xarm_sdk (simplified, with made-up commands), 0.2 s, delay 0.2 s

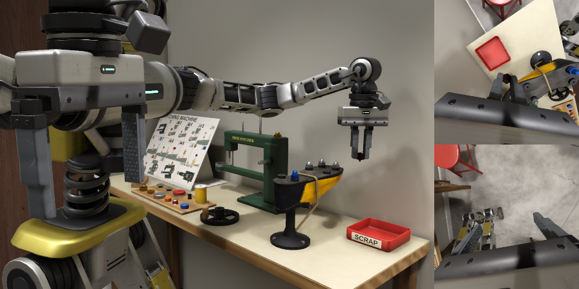R 302 -354 327, 0 0 -100, 0 -100 0, 110. L 466 408 231, -1 -1 -100, -92 -38 1, 17. Base. Camera 561 -628 426, -42 89 -17, 90 43 -1
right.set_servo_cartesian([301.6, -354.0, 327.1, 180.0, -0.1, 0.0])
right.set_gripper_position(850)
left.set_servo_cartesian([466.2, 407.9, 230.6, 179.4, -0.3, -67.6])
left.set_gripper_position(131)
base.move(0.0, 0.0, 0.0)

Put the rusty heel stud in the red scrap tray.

right.set_servo_cartesian([301.6, -354.0, 327.2, 180.0, 0.0, 0.0])
left.set_servo_cartesian([514.5, 430.4, 146.2, 180.0, 0.0, -68.1])
left.set_gripper_position(0)
base.move(-0.2, 0.0, 0.0)
